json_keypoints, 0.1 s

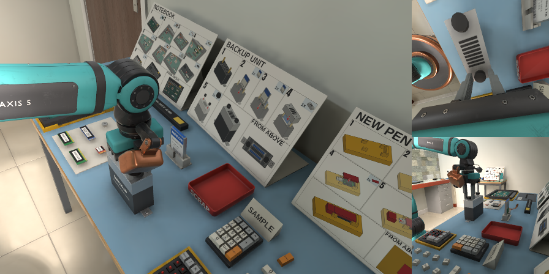R 564 -201 131, 0 0 -100, 90 -43 0, 34. Camera 186 -557 651, 70 35 -63, 50 -86 8
{"arm": {"points": [563.4, -200.8, 251.0, 539.2, -189.3, 130.9, 588.3, -212.5, 131.1]}}

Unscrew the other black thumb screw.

{"arm": {"points": [563.6, -201.1, 250.7, 551.5, -177.2, 130.7, 575.9, -225.7, 130.8]}}
